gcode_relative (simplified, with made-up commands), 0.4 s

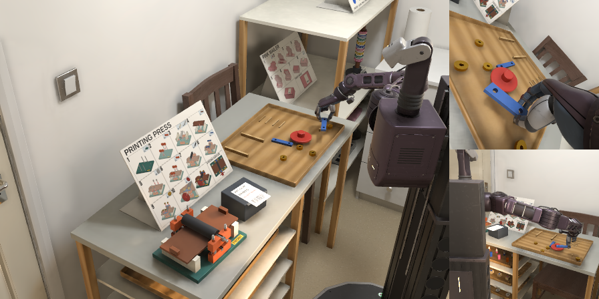R 173 -598 84, 0 0 -100, 99 -16 0, 15, tips 13 25 104, 20 53 105, 6 53 105, -8 34 48, -18 34 43. Base. Camera 507 1280 1153, 4 -83 -55, -100 -5 0

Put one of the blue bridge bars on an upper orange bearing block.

G91 G1 X13.7 Y17.6 Z24.0 A0.1 B-0.1 C-1.0 S0.2
